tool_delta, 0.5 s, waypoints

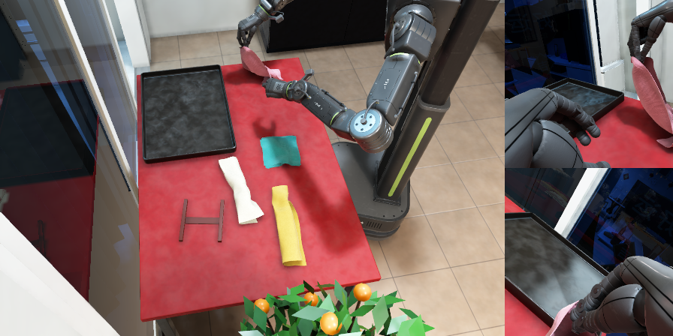R -20 986 1305, -16 96 -23, -93 -22 -30, 0, tips 13 33 106, 20 38 104, 6 43 107, -9 36 47, -18 35 43. L 89 1018 1100, 0 80 60, 94 20 -27, 25, tips 13 -21 104, 20 -58 105, 5 -58 105, -9 -34 56, -18 -33 50. Base. Camera 1161, 1 81 59, 100 -1 0

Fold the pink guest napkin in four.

R540497433488508499500t501518494i498496498m499492496r500500500l500500500 L500500500500500500501t500500500i500499500m500500500l499500500 B500500500
